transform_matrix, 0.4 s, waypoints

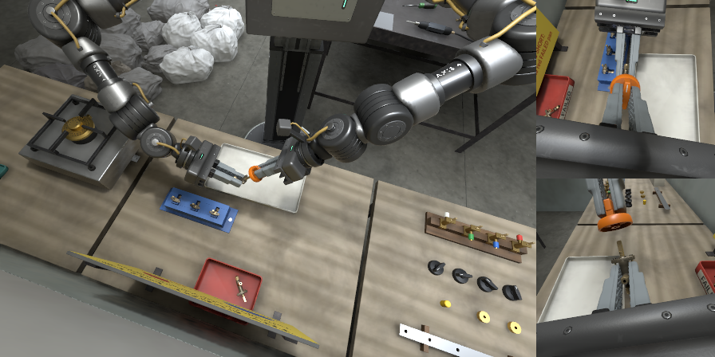R 547 -166 969, 24 91 -34, 96 -18 21, 10. L 546 -106 1027, 2 -71 -70, -92 27 -30, 10. Base. Camera 822 -107 1562, -43 3 -90, -5 100 5
right matrix: -0.125 0.962 0.242 0.547 0.378 -0.179 0.908 -0.166 0.917 0.205 -0.341 0.969; gripper: 0.010
left matrix: -0.403 -0.915 0.016 0.546 -0.650 0.273 -0.710 -0.106 0.645 -0.296 -0.704 1.027; gripper: 0.010
base: 0.000 0.000 0.000

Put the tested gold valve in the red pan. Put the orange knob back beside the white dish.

right matrix: -0.126 0.962 0.242 0.547 0.378 -0.179 0.908 -0.166 0.917 0.206 -0.341 0.969; gripper: 0.000
left matrix: -0.401 -0.916 0.015 0.545 -0.650 0.274 -0.709 -0.081 0.645 -0.294 -0.705 1.054; gripper: 0.000
